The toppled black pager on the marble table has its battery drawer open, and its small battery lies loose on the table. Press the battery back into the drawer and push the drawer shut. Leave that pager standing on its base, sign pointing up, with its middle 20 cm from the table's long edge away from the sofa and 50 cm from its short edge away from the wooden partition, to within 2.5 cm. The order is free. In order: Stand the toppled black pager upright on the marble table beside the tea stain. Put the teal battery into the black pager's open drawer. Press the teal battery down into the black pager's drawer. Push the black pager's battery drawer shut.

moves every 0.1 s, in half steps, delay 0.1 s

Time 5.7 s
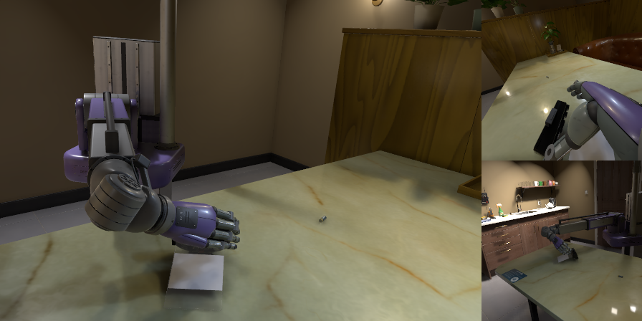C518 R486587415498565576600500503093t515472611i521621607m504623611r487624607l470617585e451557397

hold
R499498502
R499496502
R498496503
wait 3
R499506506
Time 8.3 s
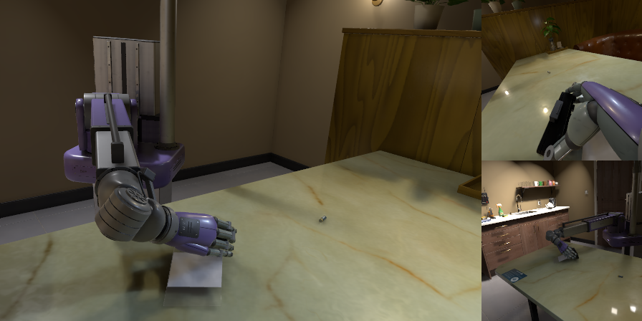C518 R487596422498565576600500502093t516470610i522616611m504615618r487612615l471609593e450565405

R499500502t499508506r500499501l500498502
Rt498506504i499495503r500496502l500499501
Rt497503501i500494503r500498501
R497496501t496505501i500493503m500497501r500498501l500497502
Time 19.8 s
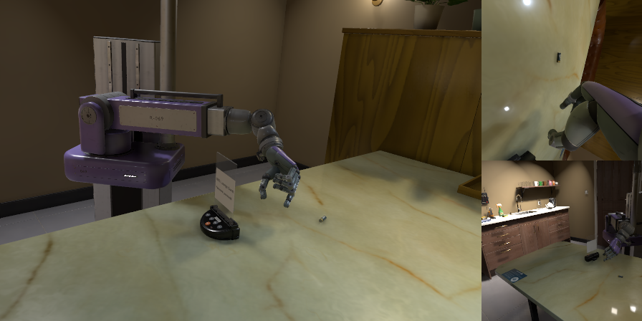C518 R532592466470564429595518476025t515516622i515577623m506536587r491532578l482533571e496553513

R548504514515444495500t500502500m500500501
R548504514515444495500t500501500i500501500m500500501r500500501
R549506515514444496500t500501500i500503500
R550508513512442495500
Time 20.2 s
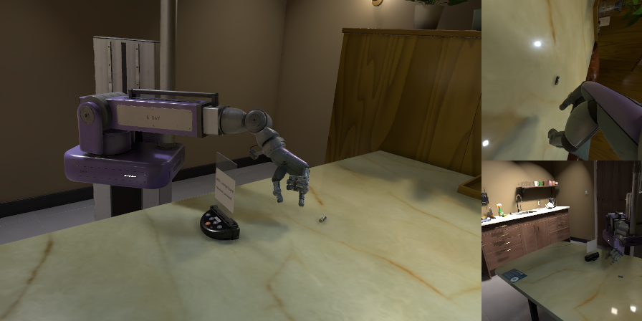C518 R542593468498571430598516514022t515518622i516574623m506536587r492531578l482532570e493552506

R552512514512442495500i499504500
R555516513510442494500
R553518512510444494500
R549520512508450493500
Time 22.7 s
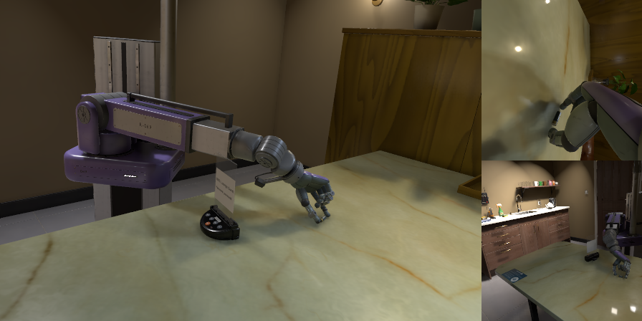C518 R564606475547577456564505577022t515519622i515576623m506536586r492531578l482532570e502563486

R500498500
R500496500
hold
hold
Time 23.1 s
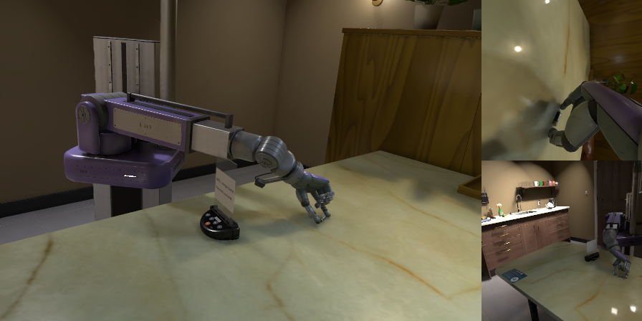C518 R564606475547577456564505576022t515519622i515576623m506536586r492531578l482532570e502563486

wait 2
Rt500502500i501499500
Rt500506500i500495500
Rt500509500i500491500
R498500499t499511500i500490500
Rt500509500i501491499
Rt500503500i500497500r500500499
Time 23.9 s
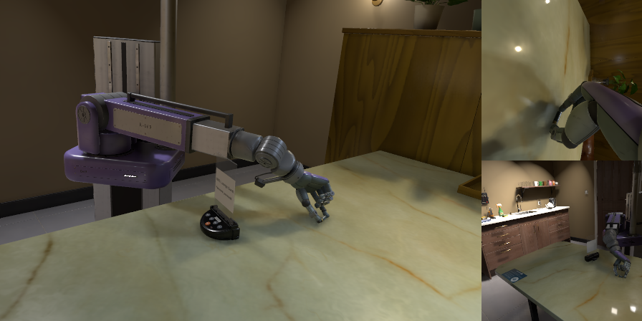C518 R564606475547577456564505577011t515527622i515569623m506536586r492531578l482532570e502563486

Rt501504498i501494499m500499497r500499496l501499497
Rt501503498i501496499m500498496l501499496
Rt501505498i501494499m500498496r500499496
Rm500498496r500499496l501499496
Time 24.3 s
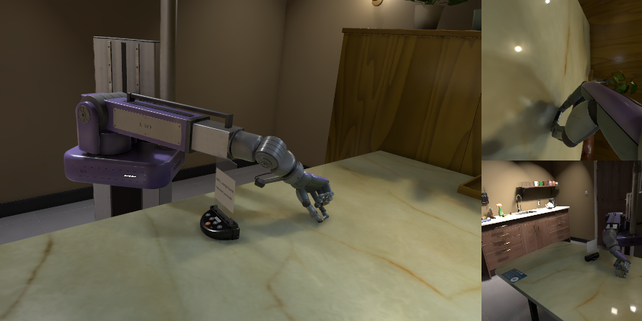C518 R564606475547577456564505576008t515528621i515568623m506535584r492530576l482531568e502563486

Rm500499496r500499496l501500497
R497500501
Rt500505499m500500497r500500497l501500498
Ri501494499m500500497r500500497
Rt500507499i501492499m500500497r500500497
Rt501508499i501491499m500499496r500500496l501500498
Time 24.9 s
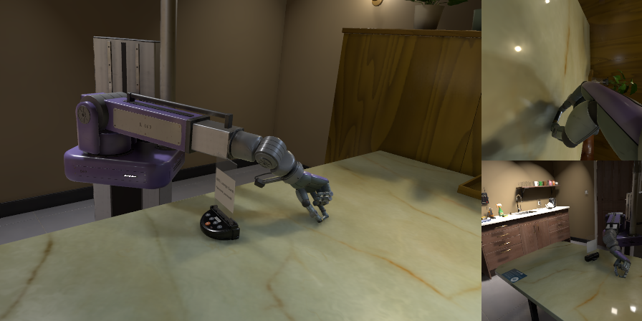C518 R564606475547577456564505576007t515528621i515568623m506534578r492529571l483531563e502563486

R498498499t501509498i501490499m500499496r500499496l501500497
R498492499t501510497i501489498m500499496r500499496l501500497
R498484499m500499496r500500496l501500497
R500472500t501507498i501494499m500500497
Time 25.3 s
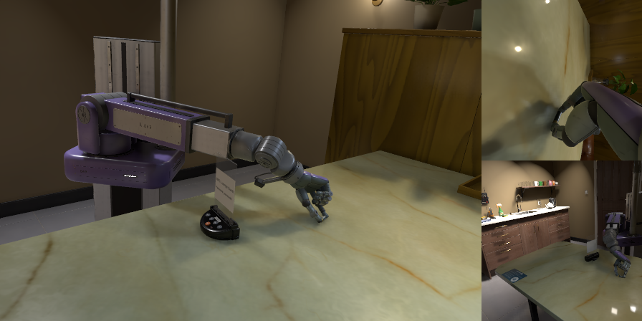C518 R563606475547577456564505576006t515528622i515567623m507533574r492529567l483531559e502563486

R500466500t501505498i501495499m501500500l501500501
R499468502m500500503r499501501l500500503
R497478501m500500504l500500504
Rr499501502
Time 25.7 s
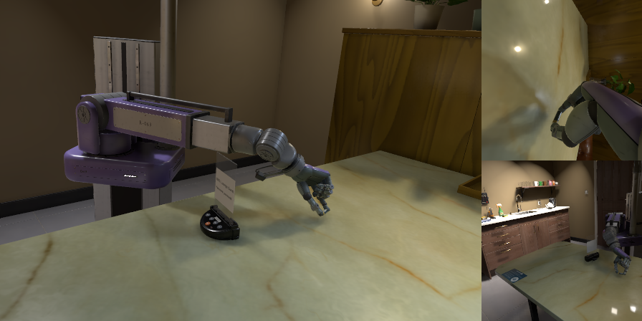C518 R564601475546577456564505576007t515528622i515567623m507533573r492529566l483531558e502558486

hold
hold
R494496499500506500500
R486492496501512503500
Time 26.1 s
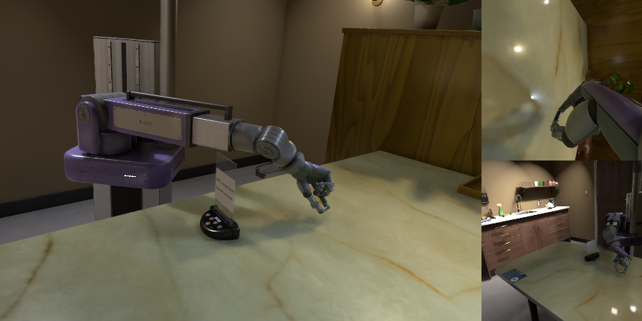C518 R564600475546577456564505576007t515528621i515567623m507533575r492530568l483531561e502557486

R474488494502524504500
R462486490502534504500
R452484486502546504500
R447482483502552504500
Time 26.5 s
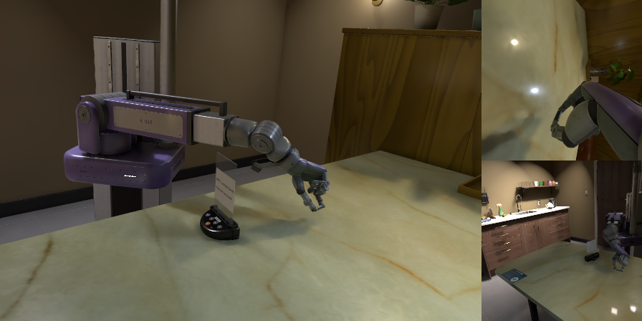C518 R558598473536578450577506564007t515528621i515567623m507533575r492530568l483531561e499555489

R446484482502554504500t500506499m500501501
R443488483501554503500t501507498i501493499m500501500r500500498
R443492483500556504500t501509498i501492499m500500498r500500497l501500499
R444494481500556504500t501510498i501490499m500499496r500500496l501500498
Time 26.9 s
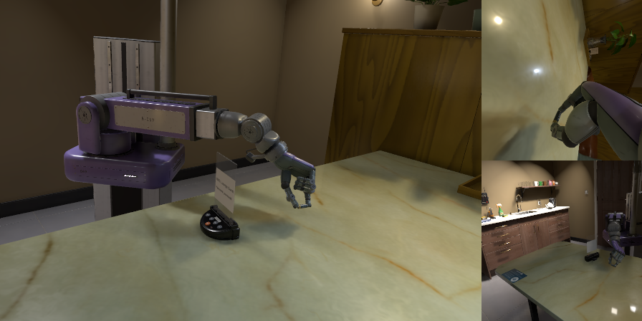C518 R547595470515580442594507533007t515528621i516567623m507533576r492530568l483531561e492552497

R444494481498558503500t501511497i501489498m500499496r500500496l501500498
R446494482498558503500t501511497i501487498m500500497r500499496l501500498
R446494482496558502500m500500498
R446494482496558502500
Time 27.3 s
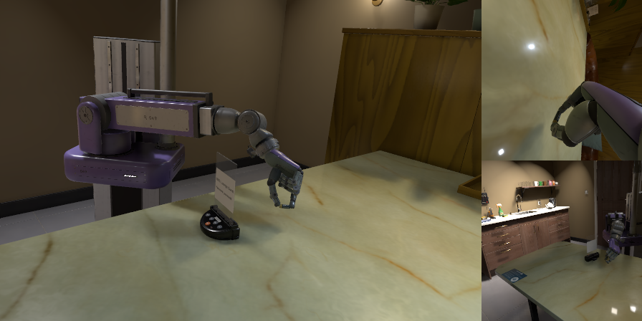C518 R535595466490580441600509495006t516529622i515567623m507533571r492529565l483530558e489551503

R446494482496558502500t501512496m500500499
R446496482496560502500
R444498481495560501500
R440502479495560501500
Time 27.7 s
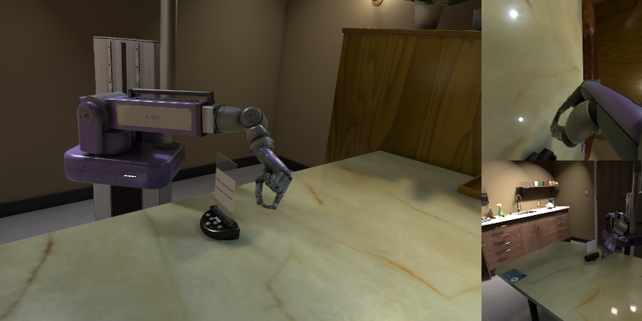C518 R524594463468579448590509458006t515528622i515565623m507533570r492529564l483530557e490551507

R437506477495562501500
R436512474496562502500
R440514476496556502500
R446516478497548501500
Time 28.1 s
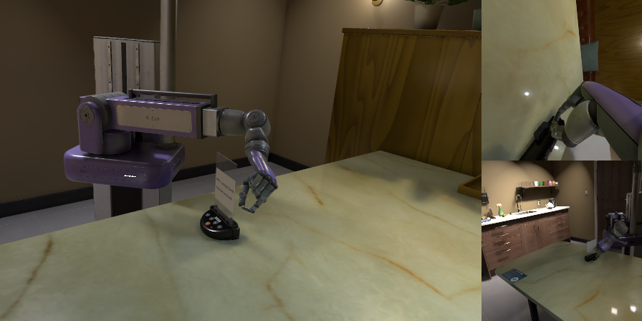C518 R511596459449578462566507426006t515528622i515565623m507533570r492529564l483530557e492553507

R458512485497536501500
R471508490497524501500
R486504496499512502500
Rt501510497i501494499l501501500
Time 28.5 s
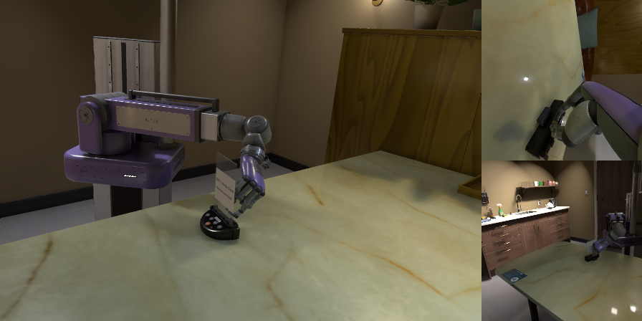C518 R504598457442577473549505413006t515528622i515565623m507533570r492529564l483530557e493555503

R498498499499502502500t500507499i500498500m500500501r499501500l501501502
R498498499t501507498m500500503r499501501l501501503
Rm500500504r499501502l501500504
Rt501506498i501495499m500500504r500500502l501500504
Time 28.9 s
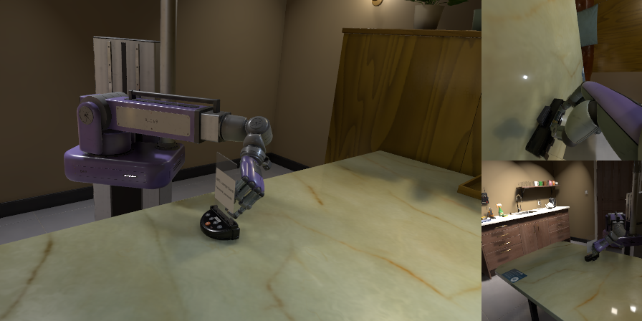C518 R504598457441576473547506412007t515528622i515567623m507533572r492530565l483531558e494556503

R497500501
R497504501500498500500
R497506501502498501500
R496508500t500505499m500501501r499500500
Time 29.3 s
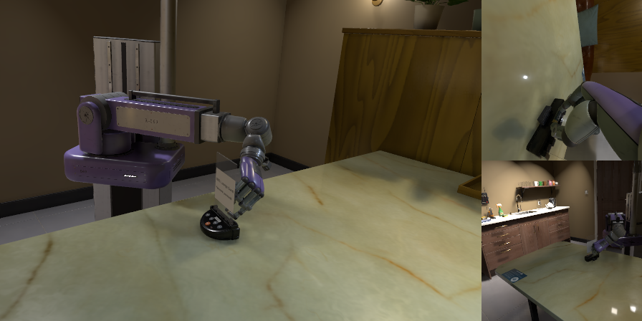C518 R504599457441576473548506412007t516528622i515568623m507533575r492530568l483531561e494556503

R496508500503498499500
R496510500
R496510500
R498498499t500508498i501493499r500500498
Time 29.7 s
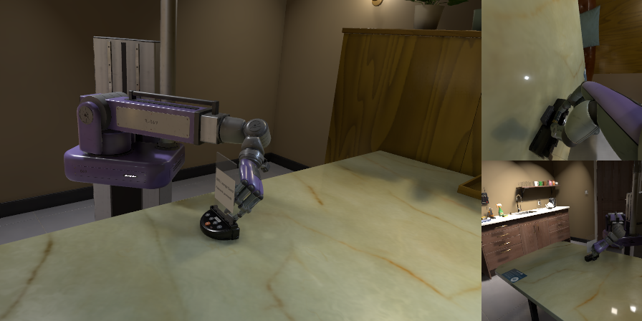C518 R503600457442577473549507413007t516528622i515567623m507534576r492530569l483531561e493557503

R497494498m500499499r500500497l501500500
Rt501507498m500499498l501500499
Rr500500497
hold
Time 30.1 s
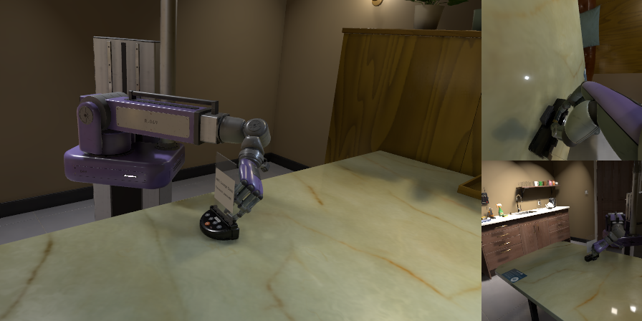C518 R503600457442577473549507413006t515529622i515568623m507533575r492530567l483531560e493557503

hold
R499500502t500505499i500494499l501500501
R499504502m500500501r499500500l501500502
R499506502t501505499
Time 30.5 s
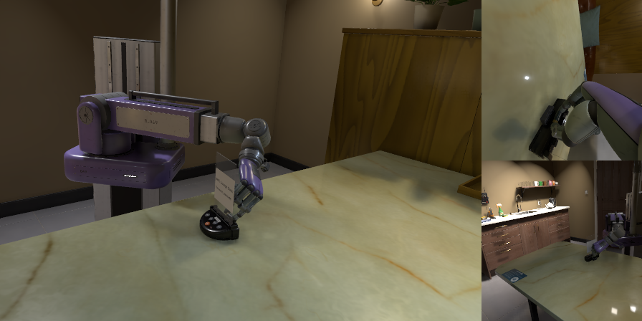C518 R503600457442577473549507413007t515528622i515568623m507533574r492530567l483531560e493557503

R498498499r500500501
Rt501507498i501493499r500500499
R498496499
hold
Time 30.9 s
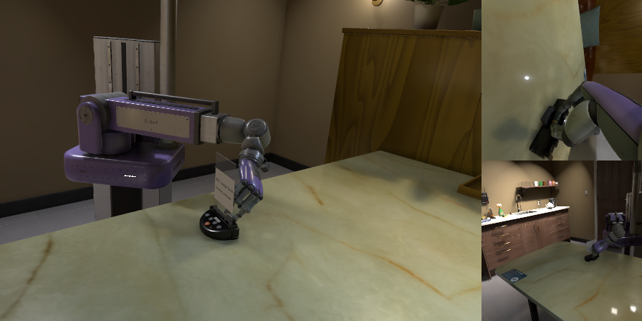C518 R503600457442577473549507413007t516528622i515567623m507533575r492530568l483530561e493557503

Rm500500499l501501500
hold
Rt500505499i501494500
R499498502m499500501l501500501
R501498503l501500502
R502500501r499500500
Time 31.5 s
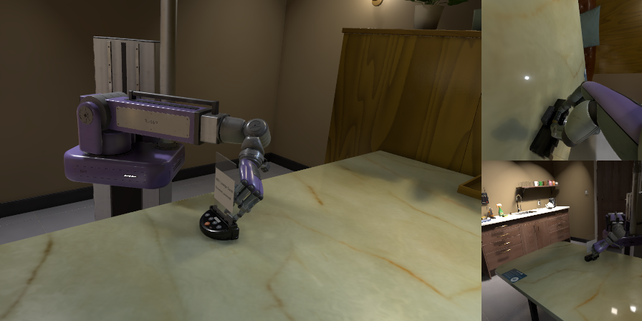C518 R503600457442577473549507413007t516528622i515567623m507533575r492530568l483531560e493557503

R502504501t500506498i500496499
R500506500
R497508501
R497506498
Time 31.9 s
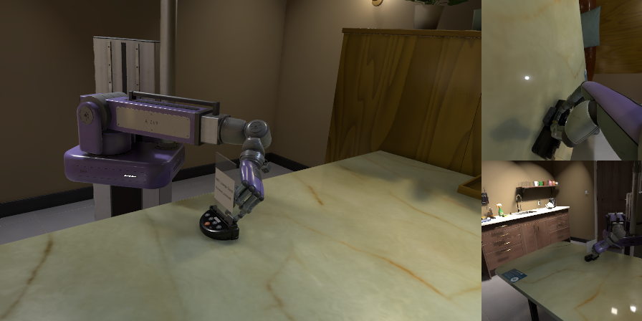C518 R504601458442577473549507413007t515528622i515567623m506533575r492530569l483531561e493558503

R495504497
R495502497
hold
R496502500
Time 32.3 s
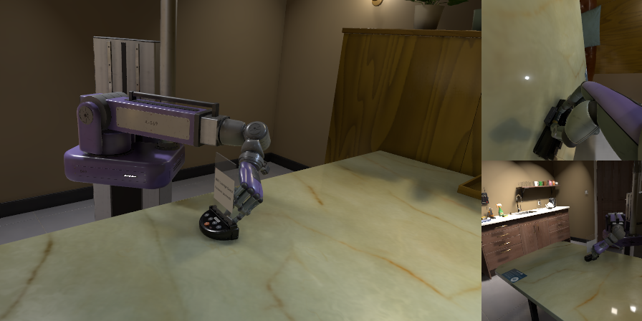C518 R503602457442577473549507413007t515528622i515567623m506533575r492530569l483531561e493559503

R497504501
R497506501
R500508500
R498506499
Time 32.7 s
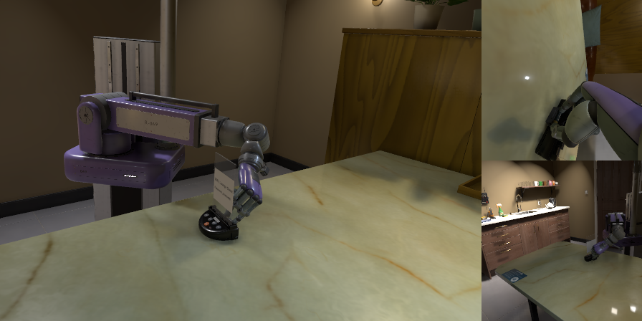C518 R503603457442577473549507413007t515528622i515567623m506533575r492530569l483531561e493560503

hold
Rt500507498i501494499
Rt500509498i501493499m500500499r500500497l501500500
Rt500510498i501492499m501500497r500500496l501500498
Rt500507498i501494499m500500498r500500497
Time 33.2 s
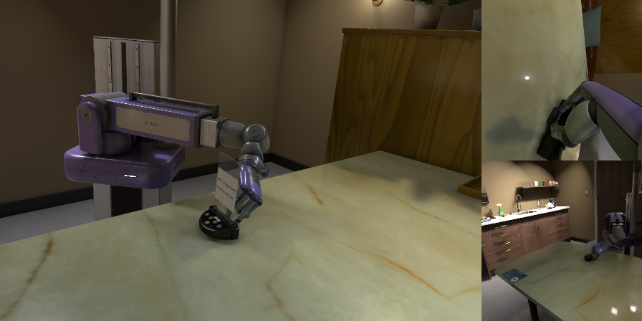C518 R503604457442577473549507413007t516528622i515567623m506533576r492530569l483531561e493560503

Rt500502500i500498500m500500501r500500501l500500501
R498500499t500499500i500501500
Rt500499500
Rt500499500i500502500
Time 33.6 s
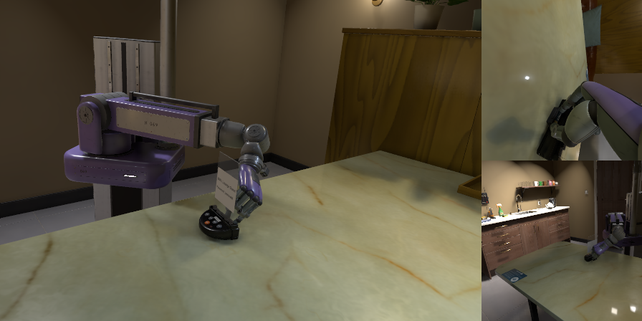C518 R503604457442577473549507413007t516527622i515567623m507533575r492530568l482530560e493560503

Rt500499500i500502500
Rt500497500i500504500
Rt500496499i500505500
Ri500505500
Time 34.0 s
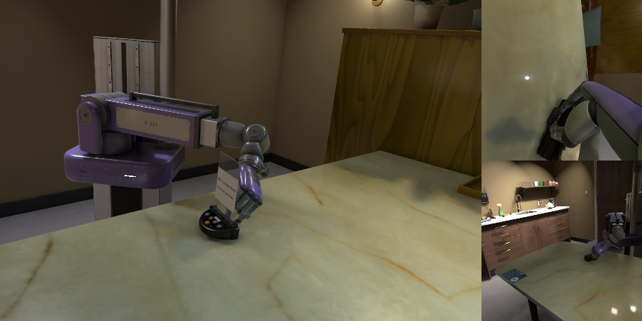C518 R503604457442577473549507413010t516526622i515568623m507533576r492530569l482531561e493560503

Rt500499500
Ri500501500m500501503r500500502l500501502
Ri500499500r500500504l500501506
Rt499500500m500501503r499501507
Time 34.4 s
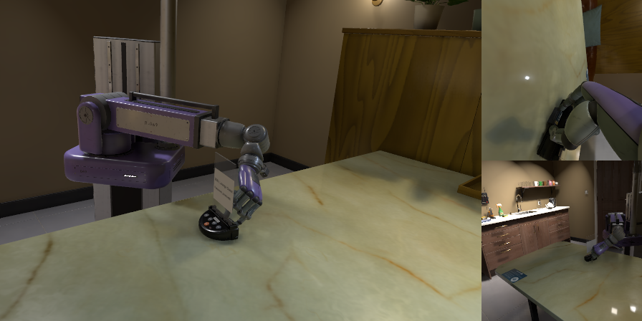C518 R503604457442577473549507413015t516523622i515573623m507533577r492530570l482531562e493560503

Rm500501503r499501506l500501504
R499496502m500501503r500501503l500501502
R499492502m500501503r500501502l500501502
R499488502502502501500m500501503l500501504
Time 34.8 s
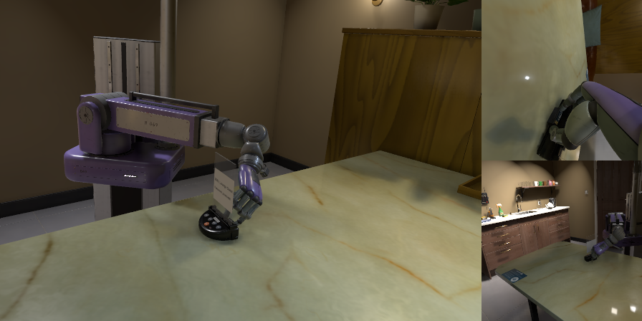C518 R503604457442577473549507413015t515523622i515572623m507534580r491531576l482532567e493560503

R500486504502506501500m500501503
R498484511503512502500m500501503r500500501l500500502
R494484518505522503500m499501503
R492486521505526503500m499501503
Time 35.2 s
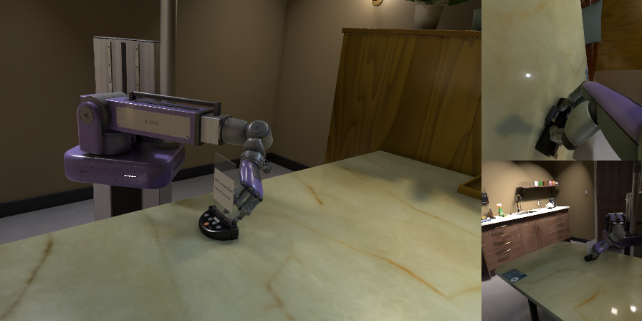C518 R503601459440577478544509411016t515523622i515572623m507535584r491531578l482532570e494558503

R494490518505524503500
R495494513503518502500
hold
hold
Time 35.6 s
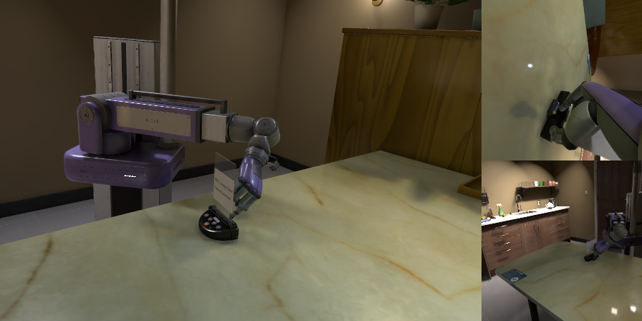C518 R502599462436576489530512405016t515523622i515572623m506536586r491531578l482532570e499556502

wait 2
R496502500
R494504499502498501500
R494506499
R494508499500498500500
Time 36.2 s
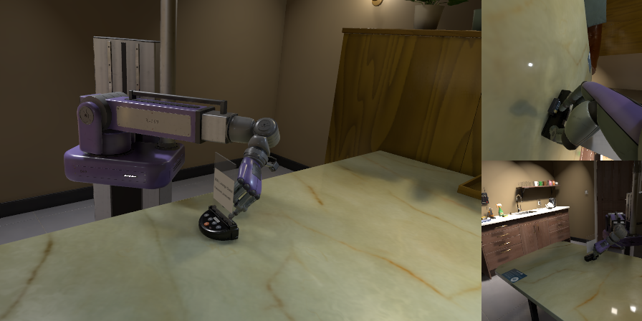C518 R501600462436576489530513406016t515523622i515572623m506536586r491531578l482532570e499556502

R494508499
R497508498
R498510499
R498512499
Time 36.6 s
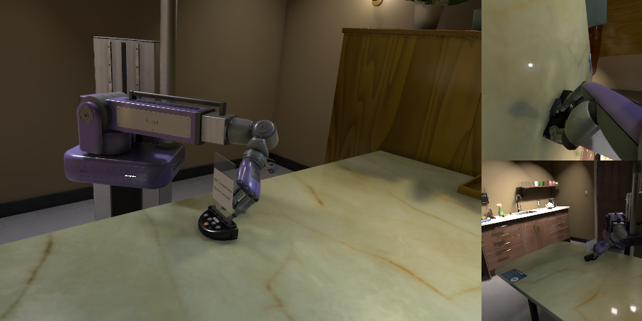C518 R501602462436576489531512406016t515523622i515572623m506536586r491531578l482532570e498558502

R497514501
R496514500
R496516500
R498498499500500500500i500502500
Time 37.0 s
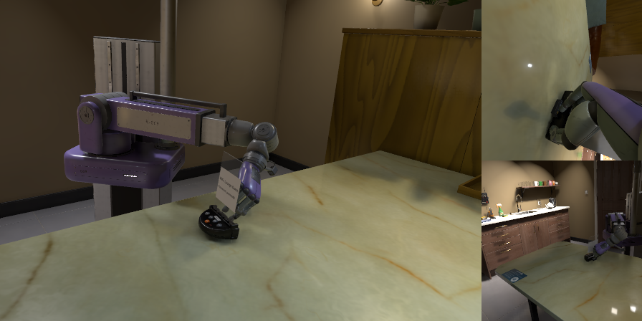C518 R501603462436576488531511406015t515523622i515570623m506536586r491531578l482532570e498559503

R497498498502500501500i501503501
hold
hold
Ri500502500
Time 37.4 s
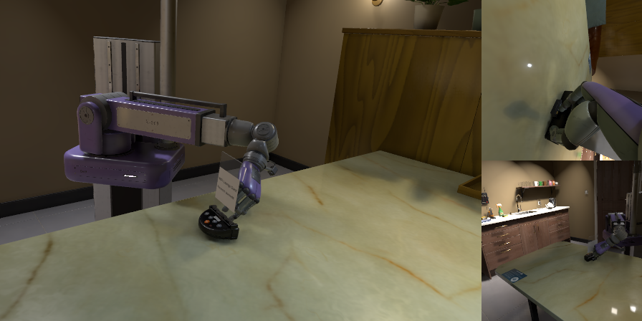C518 R501603462436576488531511406016t515523622i515571623m506536586r491531578l482532570e498559503

hold
R496502500503500499500
R494496499i500503500
R494490499
R496490500
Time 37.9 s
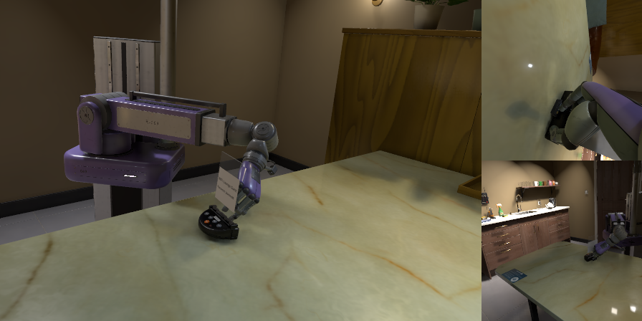C518 R501602462436576488532512406016t515523622i515572623m506536587r491531578l482532570e498558503

Ri500501500
hold
Ri500499500
R498498499
R502496501i500499500
R507492504
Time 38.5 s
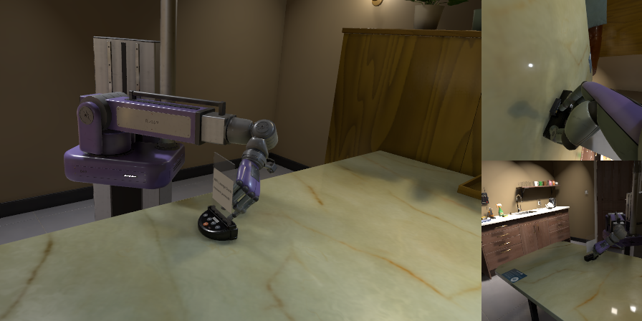C518 R501601462436576489531512406016t515523622i515573623m506536586r491531578l482532570e498557502

R514492508
R521500512
R522512513
R513522510
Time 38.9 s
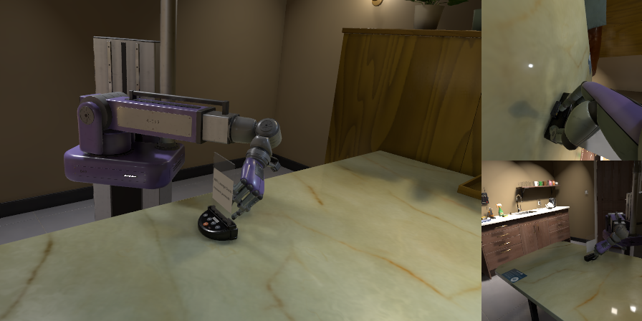C518 R504601464436576488531512406016t515523622i515572623m506536586r491531578l482532570e500557503

R499522502
R489514496
R484504491
R483500490
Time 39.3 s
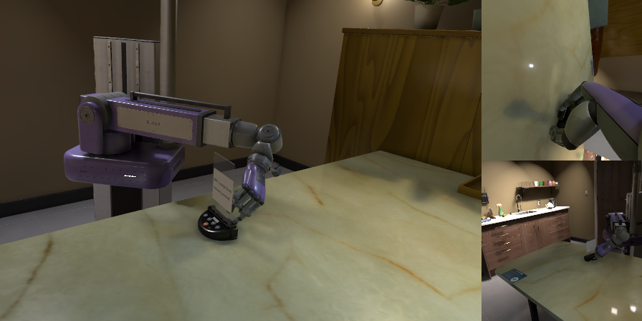C518 R504605464436576489531512406016t515523622i515572623m506536586r491531578l482532570e501560504

R483498490
R484498491i499500500
R488498493
R491498495
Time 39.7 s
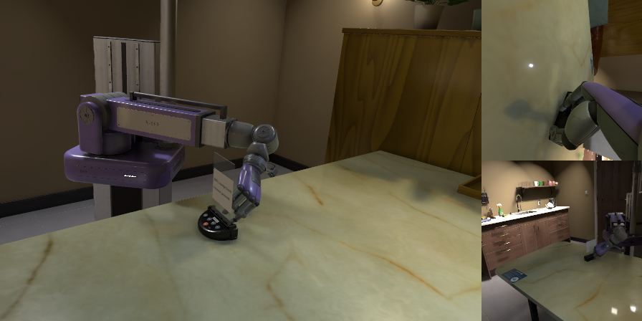C518 R501605463436576489531512406016t515523622i515572623m506536586r491531578l482532570e499560503

R492498498
hold
hold
hold
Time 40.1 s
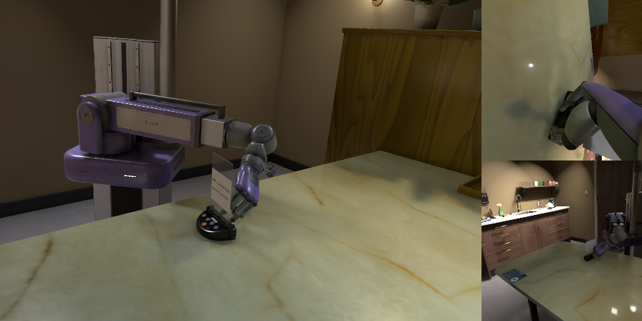C518 R500605462436576489531512406016t515523622i515572623m506536586r491531578l482532570e497560502

R505496503t500498500i500502499
R512492507t500494500i500506499
R522480513t500491501i500510500
R529466517t500489500i500511500
R531448518t500489500i500511500
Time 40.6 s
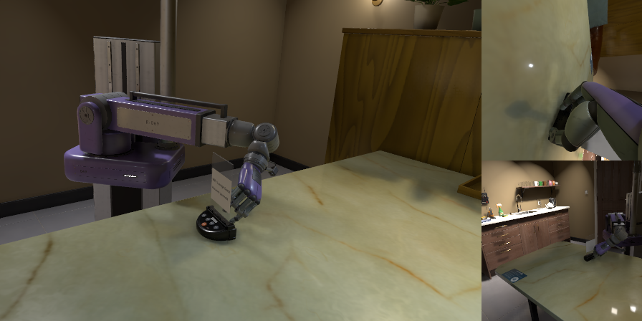C518 R503603463436576489531512406023t515518622i515577623m506536586r491531578l482532570e500559503

R529434517t500488500i500510499
R524428514t500488500i500511498
R521430515t500488500i500511498
R515444511t500489500i500510498
